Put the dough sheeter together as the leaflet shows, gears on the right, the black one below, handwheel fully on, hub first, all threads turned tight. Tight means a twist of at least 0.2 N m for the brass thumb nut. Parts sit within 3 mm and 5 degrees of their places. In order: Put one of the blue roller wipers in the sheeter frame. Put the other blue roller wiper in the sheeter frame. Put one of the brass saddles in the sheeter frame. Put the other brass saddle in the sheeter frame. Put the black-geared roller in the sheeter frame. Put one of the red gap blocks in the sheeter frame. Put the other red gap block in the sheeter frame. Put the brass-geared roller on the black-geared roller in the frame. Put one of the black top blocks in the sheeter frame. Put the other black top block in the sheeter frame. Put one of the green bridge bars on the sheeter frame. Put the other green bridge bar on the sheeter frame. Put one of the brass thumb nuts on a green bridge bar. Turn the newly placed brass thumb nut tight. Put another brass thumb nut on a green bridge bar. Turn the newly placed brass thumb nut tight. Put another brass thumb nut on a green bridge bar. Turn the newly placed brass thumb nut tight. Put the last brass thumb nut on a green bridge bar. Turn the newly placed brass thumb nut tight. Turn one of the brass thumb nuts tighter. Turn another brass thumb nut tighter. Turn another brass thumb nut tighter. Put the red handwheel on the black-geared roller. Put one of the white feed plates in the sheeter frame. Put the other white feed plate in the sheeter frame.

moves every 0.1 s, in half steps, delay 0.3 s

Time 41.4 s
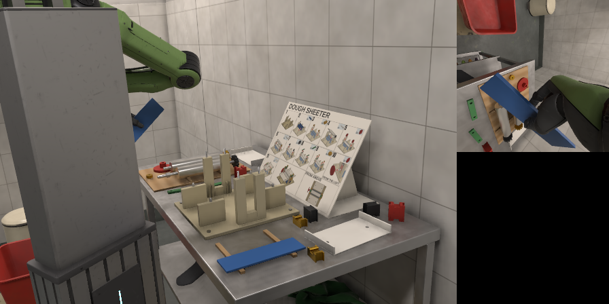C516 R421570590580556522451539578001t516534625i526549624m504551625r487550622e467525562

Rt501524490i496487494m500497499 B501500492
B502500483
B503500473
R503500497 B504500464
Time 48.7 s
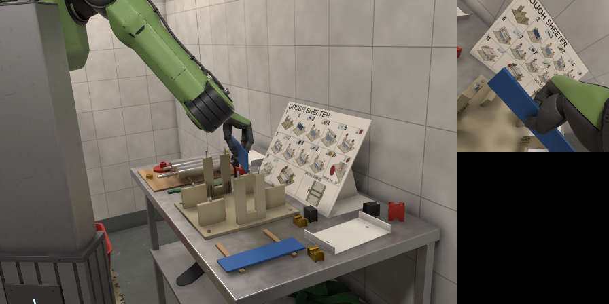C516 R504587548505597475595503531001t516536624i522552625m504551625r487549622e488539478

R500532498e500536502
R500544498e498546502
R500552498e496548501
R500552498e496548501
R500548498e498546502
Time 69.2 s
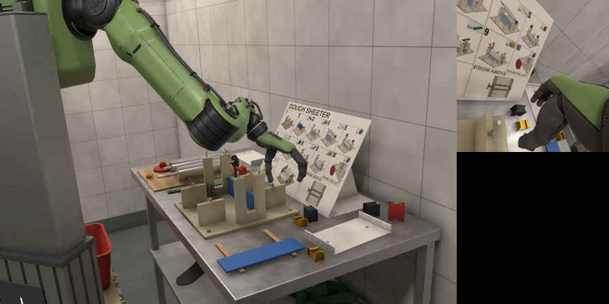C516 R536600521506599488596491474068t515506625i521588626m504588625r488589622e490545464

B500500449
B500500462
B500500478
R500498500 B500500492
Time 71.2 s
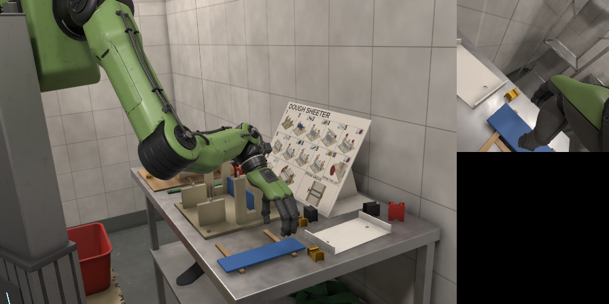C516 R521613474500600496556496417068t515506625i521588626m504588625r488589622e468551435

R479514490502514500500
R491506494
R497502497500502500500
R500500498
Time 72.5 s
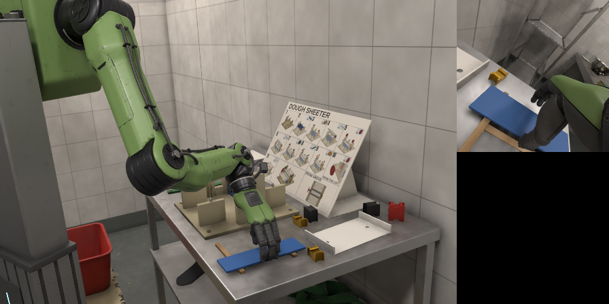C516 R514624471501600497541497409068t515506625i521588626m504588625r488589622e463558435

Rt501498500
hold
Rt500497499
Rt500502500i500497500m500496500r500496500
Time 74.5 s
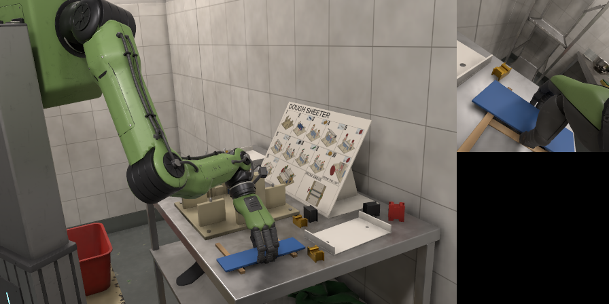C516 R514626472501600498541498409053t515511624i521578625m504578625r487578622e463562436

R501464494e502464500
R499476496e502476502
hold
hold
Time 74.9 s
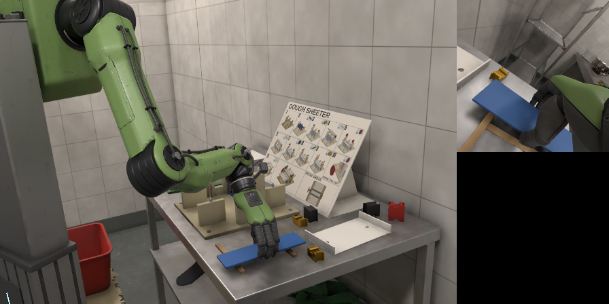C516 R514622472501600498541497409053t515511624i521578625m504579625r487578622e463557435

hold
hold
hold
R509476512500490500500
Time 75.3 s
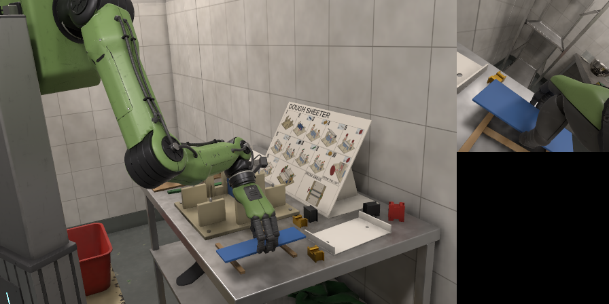C516 R514619471501600497541497409053t515511624i521578625m504579625r487578622e463554435

R520454526502480500500
R529432539502472498500
R530420545500468498500
R531414549499464496500
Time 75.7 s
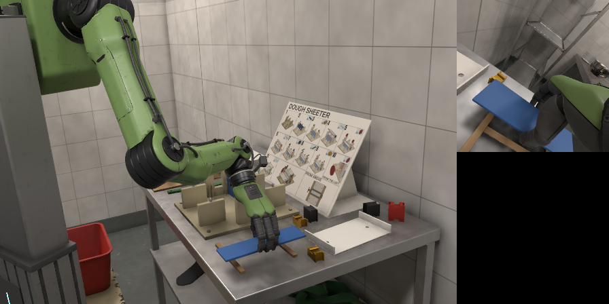C516 R515617473501600498544497410053t515511624i521578625m504579625r487578622e464554435

R531414549499462496500
R528416545497464495500
R526420544497466495500
R520430539497468495500
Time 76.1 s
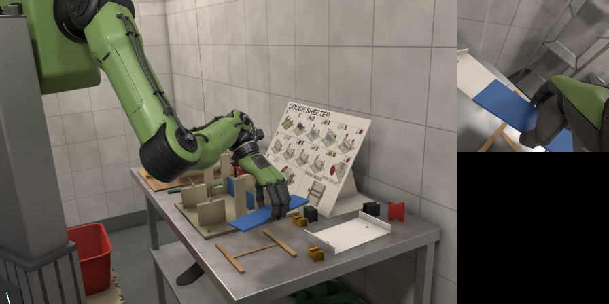C516 R522601483504600498564496423053t515511624i521578625m504579625r487578622e471551435

R515442534497472495500t500523497
R509454525499480496500
R505468515499486496500
R503484505
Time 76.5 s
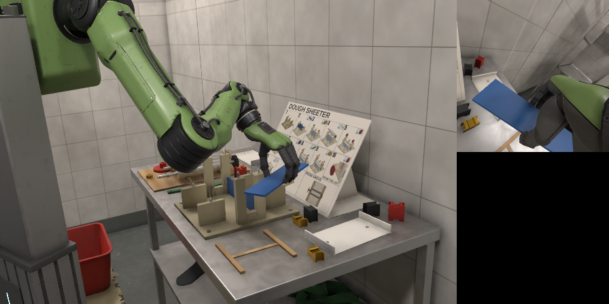C516 R528584493508600497582492443053t515511624i521578625m504579625r487578622e479547438

R500496500
hold
hold
hold
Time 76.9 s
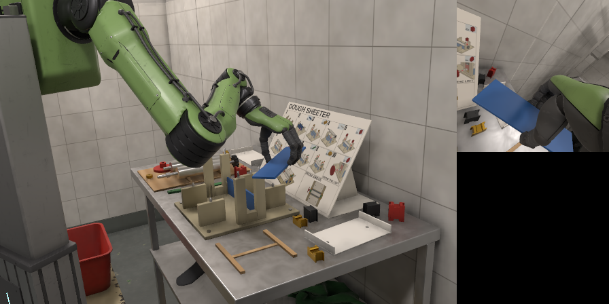C516 R529576497511599497587489453053t514511624i521578625m504579625r487578622e482546439

B500500505
B500500513
B500500524
B500500534
R500498500 B500500543
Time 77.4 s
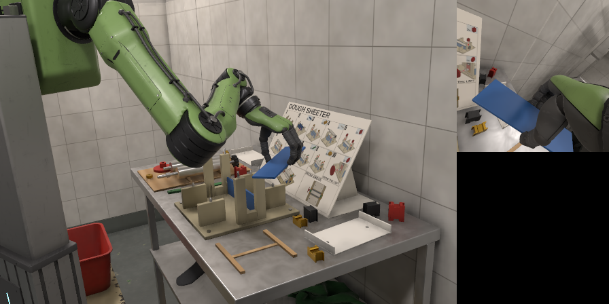C516 R529577499511599498588489454053t514511624i521578625m504579625r487578622e483546441

B500500551
B500500558
B500500564
R498498498 B500500569
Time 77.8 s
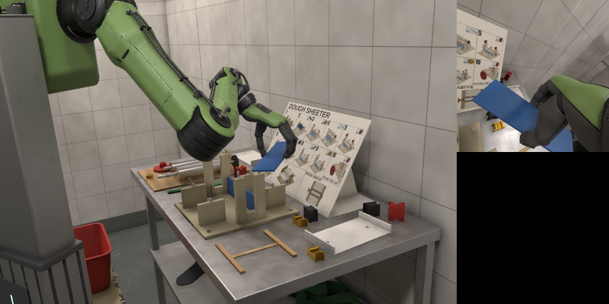C516 R527576516511599499593489465053t514511624i521578625m504579625r487578622e488546453

R498498498500498500500 B500500573
B500500577
R500500498500500500500 B500500579
B500500579
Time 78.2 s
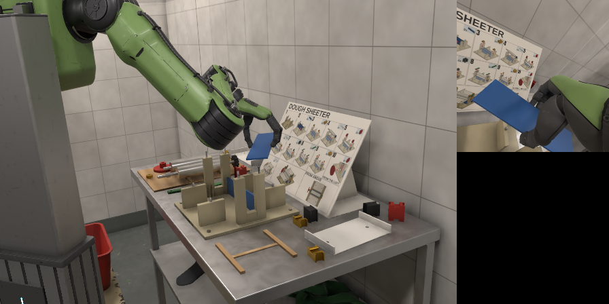C516 R518576544511599501598489486053t514511624i521578625m504579625r487578622e493546473

B500500580
B500500579
B500500575
B500500571
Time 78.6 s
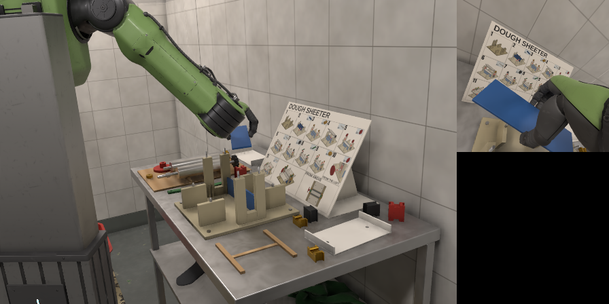C516 R500577573510599504599490510053t514511624i521578625m504579625r487578622e493546498

B500500566
B500500560
B500500552
B500500545
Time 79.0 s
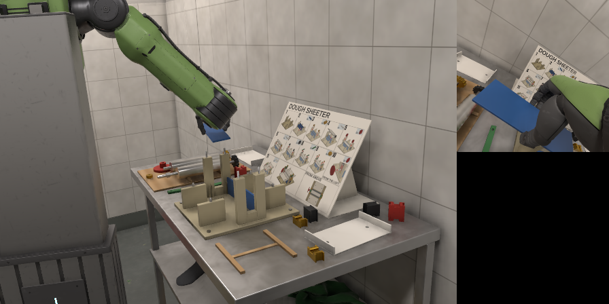C516 R481577592509599506595489529053t514511624i521578625m504579625r487578622e490546516

B500500536
R503498495 B500500527
B500500517
R503500495 B500500508
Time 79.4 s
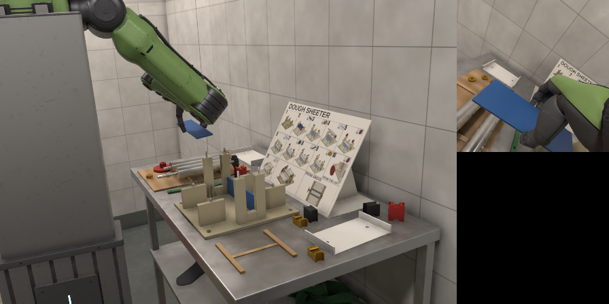C516 R464577605508599507590490543053t514511624i521578625m504579625r487578622e484546531

B496500502
B487500501
B476500503
B466500505
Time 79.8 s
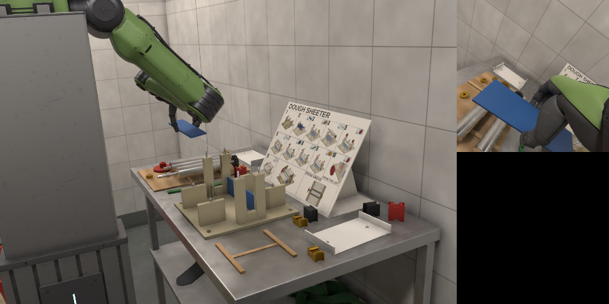C516 R459577608508599507588489547053t514511624i521578625m504579625r487578622e481546536

B457500506
B449500508
B443500509
B438499510
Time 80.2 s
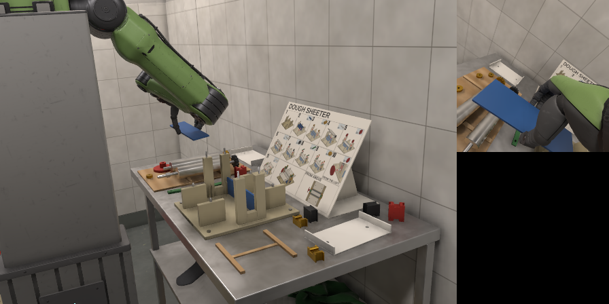C516 R462577598508599507587489548053t514511624i521578625m504579625r487578622e484546528

Rt499523497i501489499r501497499 B435499510
B433499509
B433500508
Rt501522497m500492498r500498500 B436500508
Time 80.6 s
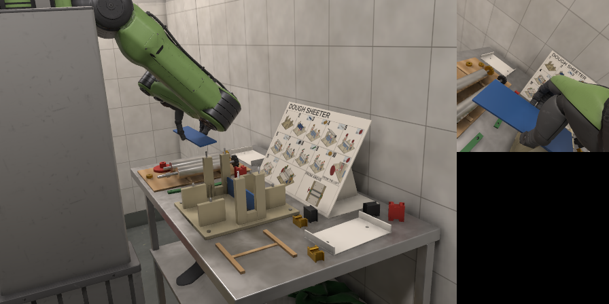C516 R469577573508599508585489551053t514511624i521578625m504579625r487578622e494546502

B441500509
B446499509
B453500507
Rt503522497i499488498m500491498 B461500504
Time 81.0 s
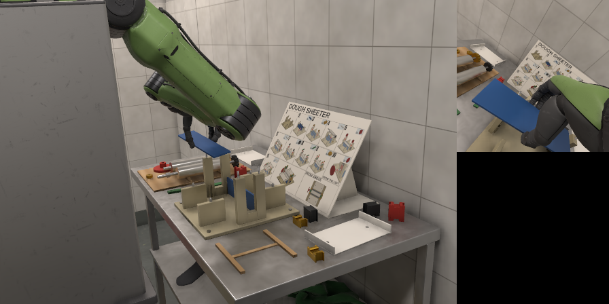C516 R477576550508599508584489553053t513511624i522579626m504579626r488576621e503546484

B471500504
B481500504
B491500502
hold
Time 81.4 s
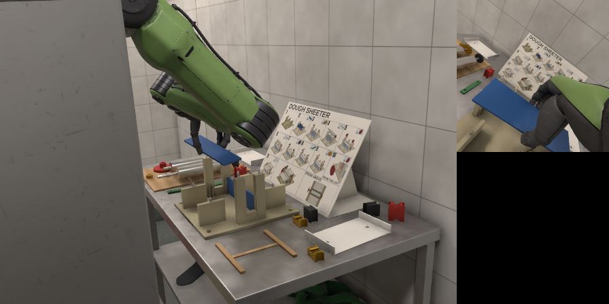C516 R484576532507599509583489554053t513511624i522579626m504579626r488576621e511546464

hold
hold
Rt503522497
hold
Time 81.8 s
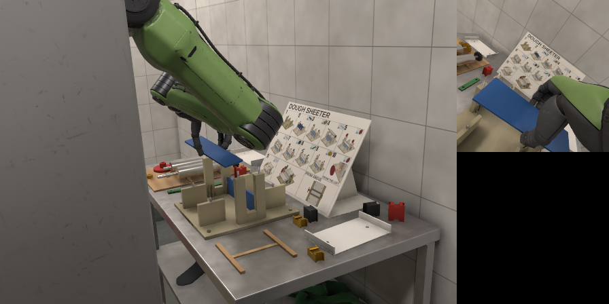C516 R484576531507599508583489555053t514511624i522579625m504579626r488575621e512546463

hold
hold
R488502509498492500500
R478502513496482501500
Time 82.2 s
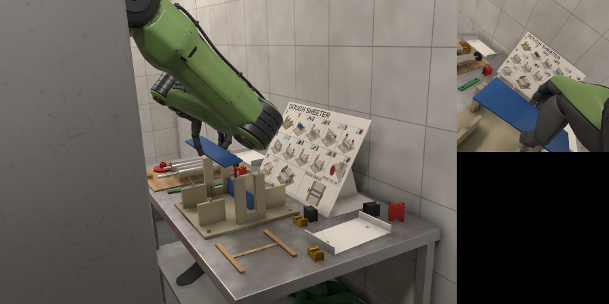C516 R484576531507599508583489555053t515511624i522579625m504579626r488575621e512546463

R468504515496474501500
R463508516494470501500
R463518516492468500500
R466526513489468498500
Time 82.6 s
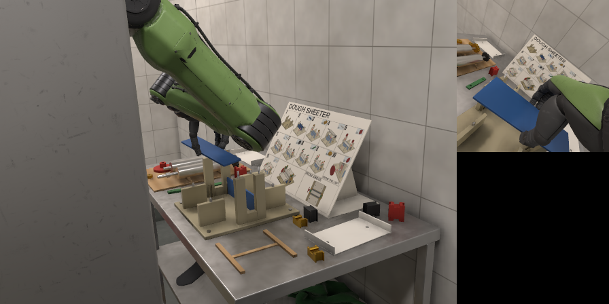C516 R482576532506600507578490562053t515511624i522579625m504579626r488575621e511547463

R475530507487472497500
R484528501489478496500
R490524500491484496500
R493518497493490497500
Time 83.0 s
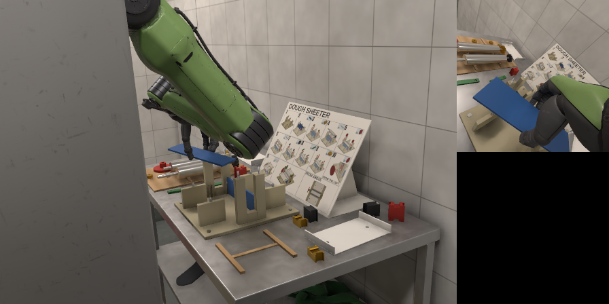C516 R475580535506600502561495579053t515511624i522579625m504579626r488575621e507550462

R496510499
hold
R498502502500500500500
hold
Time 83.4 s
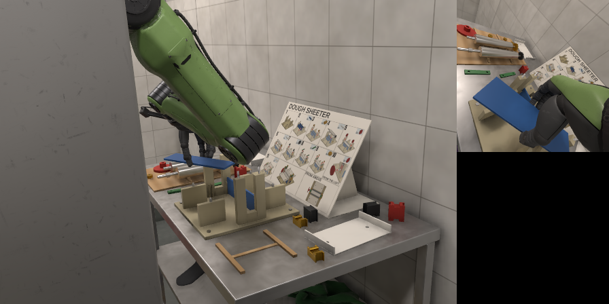C516 R473585534509600496552498585053t515511624i522579625m504579626r488575621e504553461

hold
hold
R497502503
R495502505
R495502505
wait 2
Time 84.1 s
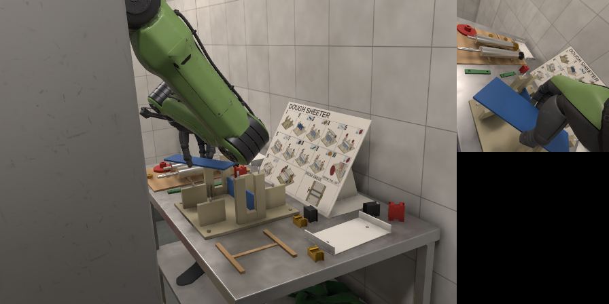C516 R473585535509600496552498585053t515511624i522579625m504579626r488575621e504553461

hold
R496510501e500508500
R496526501e500524500
R497542503e500538498
R498550502m500491497e500544498
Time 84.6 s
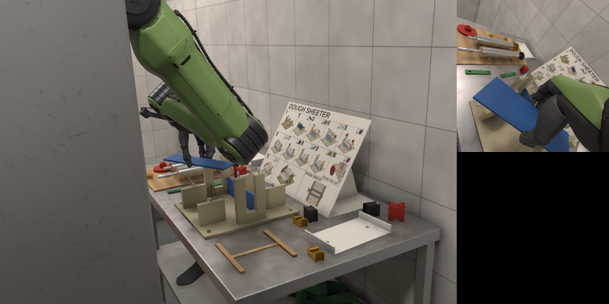C516 R473585535509600496552499585053t515511624i522579625m504579626r488575621e504553461

R497552503e501544496
R496548501e500544498
R496538501e500542502
R496520501e500524500
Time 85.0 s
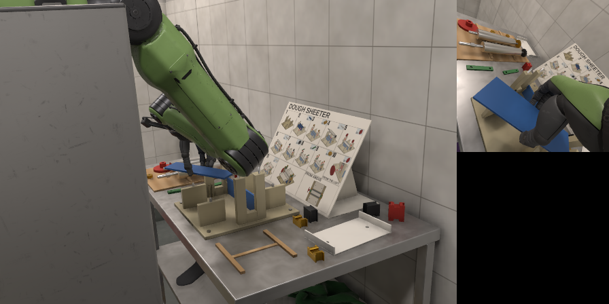C516 R473595535509600496552499585053t515511624i522579625m504579626r488575621e504563461

hold
hold
hold
hold
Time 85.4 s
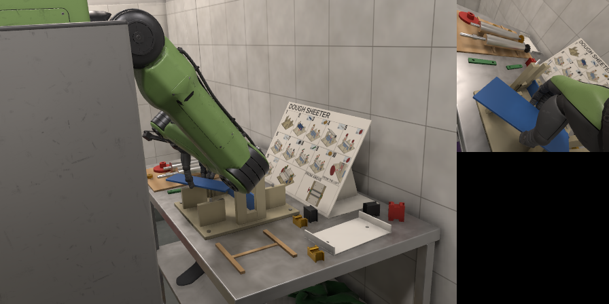C516 R473601535509600496552499585053t515511624i522579625m504579625r488575621e504569461

R498504502
R500508500498498498500
R501508496
R501506496
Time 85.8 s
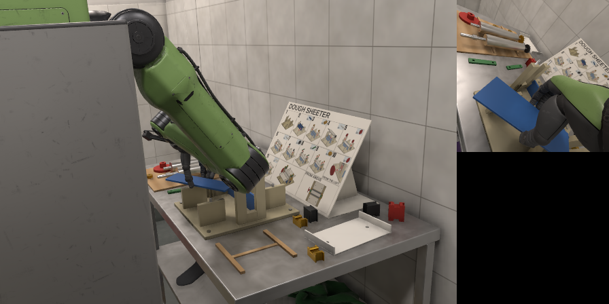C516 R473601535509600496552499585053t515511624i522579625m504579625r488575621e504569461

hold
Rt500522496r499501501
hold
hold
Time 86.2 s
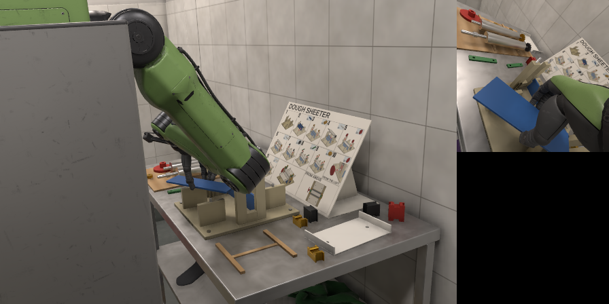C516 R473602534509599496551499586053t515511624i522579625m504579625r488575621e504569460

R498510502t501522497r500499500e504508499
R498526502e504524499
R498534502e502534500
R497530503e502530500
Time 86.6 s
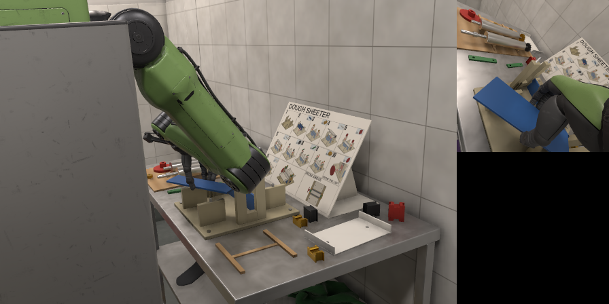C516 R473602534509599496551499586053t514511624i521579625m504579625r487576622e504569460

Re502516500
R496504501
hold
hold
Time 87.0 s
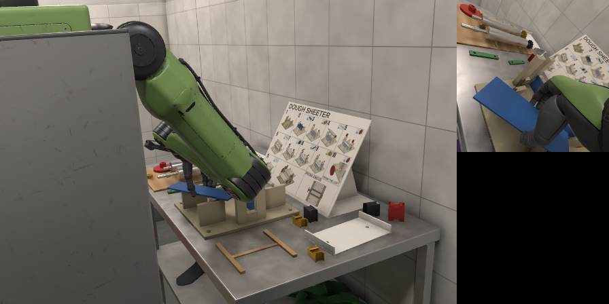C516 R474608534509599495551499586053t515511624i521579625m504579625r487575622e504575460

hold
Rt501518498i499490499m500492498
Rt500507500i500496500m500497500
Rt500499500i500501500m500501500r500501500
Rt500498500i500502500m500502500r500503500
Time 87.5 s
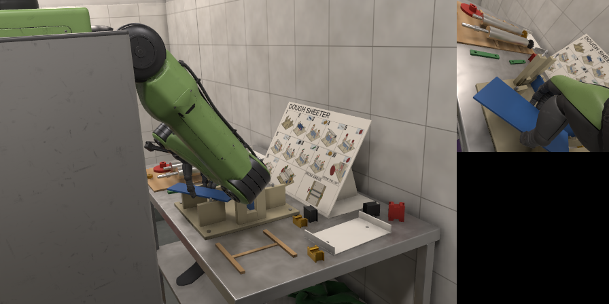C516 R473608534509599496551499586053t515511624i521579625m504579625r487575622e504575460

Rt500497500i500503500m500503500r500504500
Rt500497500i500504500m500504500r500505500
Rt500493500i500509500m500509500r500513500
Rt500495500
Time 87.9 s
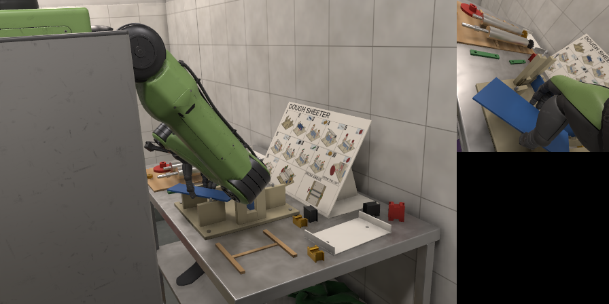C516 R473608534509599496551499586057t515509624i521581626m504581626r487577622e504575460

Rt500497500
hold
Rt501501500
hold
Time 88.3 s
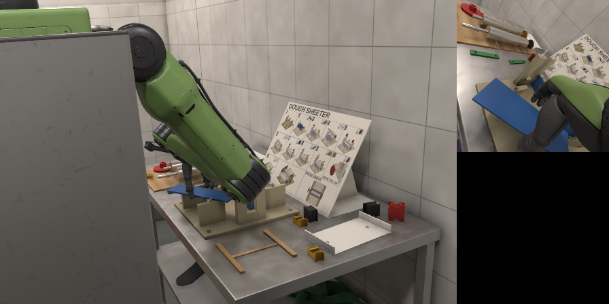C516 R473608534509599496551499586073t514502624i521590626m504590626r487591622e504575460

hold
R498498500
R498486500e504484499
R498470502e503466497
R498460502e503456497
R498462500e503458497
R498472500e503470497
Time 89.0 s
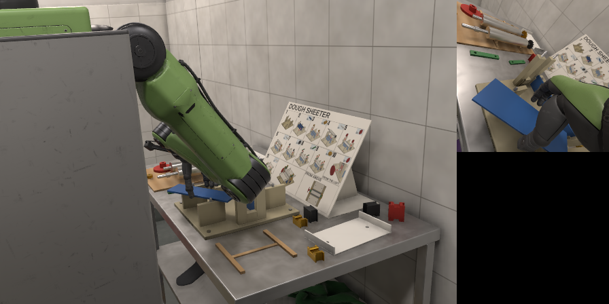C516 R473606534509599496551499586072t515503624i521590626m504590626r487591622e504571460

hold
hold
hold
hold
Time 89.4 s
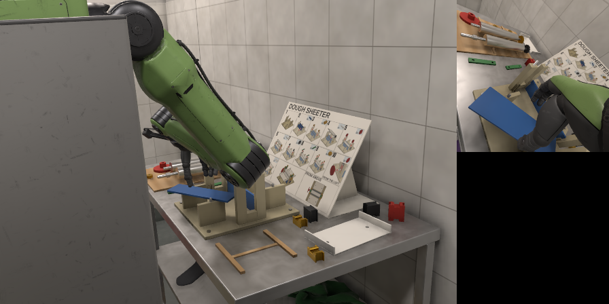C516 R473598534509599496551499586072t515503624i521590626m504590626r487591622e504565460

R498500502
B500500504
B500500512
B500500525
R497502503 B500500537
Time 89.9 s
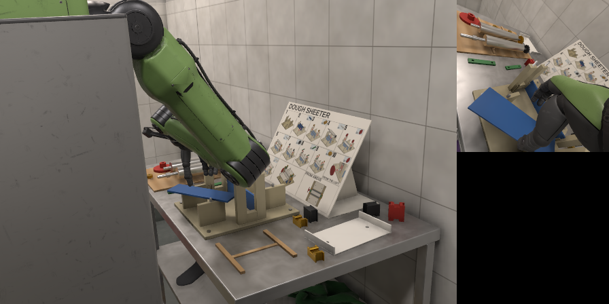C516 R473598534509599496551499586072t515503624i521590626m504590626r487591622e504565460

R495502503500498500500 B500500547
B500500556
B500500564
B500500570
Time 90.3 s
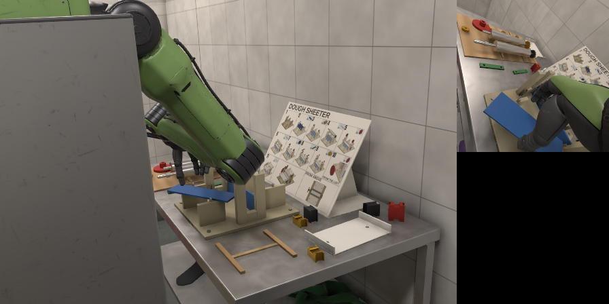C516 R465598537510599496545499589072t515503624i521590626m504590626r487591622e500565465

R494500499 B500500574
B500500576
B500500576
B500500574
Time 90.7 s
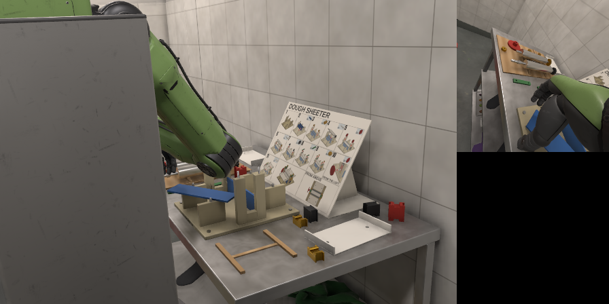C516 R435598542510599499524499597072t515503624i521590626m504590626r487591622e483565481

B500500571
B500500565
R497500497 B500500558
B500500548
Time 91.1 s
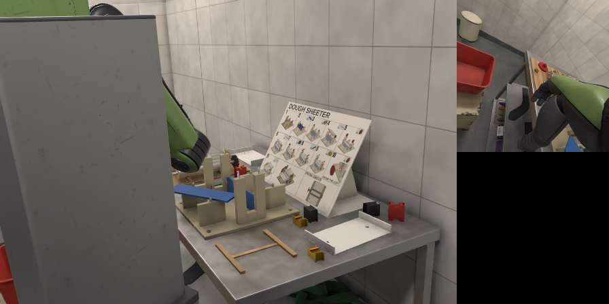C516 R407599541510599500504499600072t515503624i521590626m504590626r487591622e469565490

R503500497 B500500538
B500500527
B500500515
R502502500
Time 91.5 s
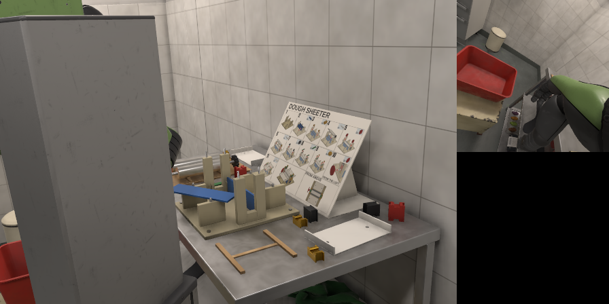C516 R383598535510599502486499599072t515503624i521590626m504590626r487591622e454565496

hold
hold
hold
hold
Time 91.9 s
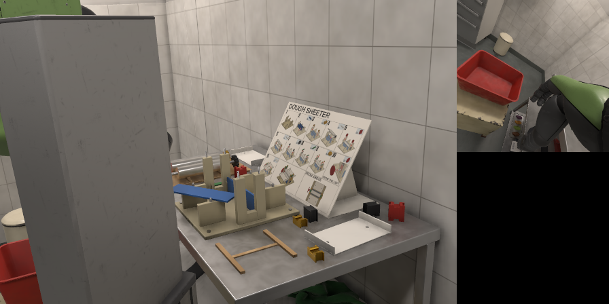C516 R376598532510599503481499598072t515503624i521590626m504590626r487591622e449565497

R511508496500494492500t500504500i500498500m500497500r500497500
R523516493499490484500t500512500i500489500m500488500r500489500
R535522491497484478500t500513500m500488500r500488500
R543524489498480472500t500512500i500489500m500488500r500488500
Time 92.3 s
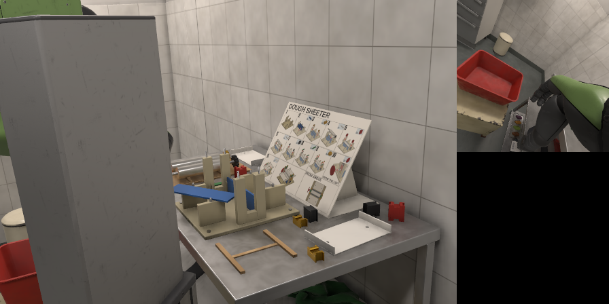C516 R377599532511599503480499598072t515503624i521590626m504590626r487591622e450565497

R547522490498478470500t500510500i500488500m500488500r500488500
R547522488496478472500t500509500i500493500m500494500r500495500
R547520488496478472500t500502500i500494500m500495500r500494500
R547518488496478470500t500503500i500497500
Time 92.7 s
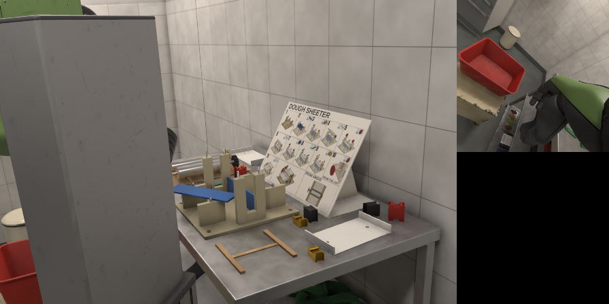C516 R384603531526597504470504595047t515516624i521579626m504577626r487578622e453564496

R547516490496478470500i500497499m500498499
R549516490494478473500t500509499i499494499m500496499
R547514488494478473500t500501500i499500500m500499500
R547512488494478473500i500501500m500501500
